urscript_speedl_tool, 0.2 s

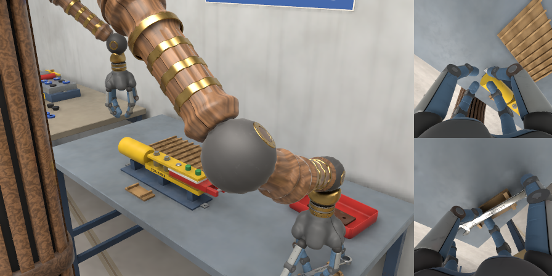R 271 707 802, -2 100 -2, 58 0 -82, 12, tips 0 -16 179, 116 -2 177, 1 16 178, -129 0 171. L -353 527 1556, 0 100 0, 69 0 72, 34, tips 0 27 179, 27 0 179, 0 -27 179, -26 0 179. Base. Camera 735, 0 38 92, 100 0 0

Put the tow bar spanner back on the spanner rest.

speedl(in_tool([0.000, 0.000, -0.002, 0.00, 0.00, 0.00]), a=5) # right
rq_move(254) # right
set_thumb([0.010, -0.081, 0.046]) # right
set_index([-0.002, -0.005, -0.002]) # right
set_middle([-0.025, 0.128, 0.088]) # right
set_ring([0.000, 0.000, 0.000]) # right
speedl(in_tool([0.000, 0.000, 0.000, 0.00, 0.00, 0.00]), a=5) # left
rq_move(211) # left
set_thumb([0.000, 0.000, 0.000]) # left
set_index([0.000, 0.000, 0.000]) # left
set_middle([0.000, 0.000, 0.000]) # left
set_ring([0.000, 0.000, 0.000]) # left
set_base([0.000, 0.000, 0.00])
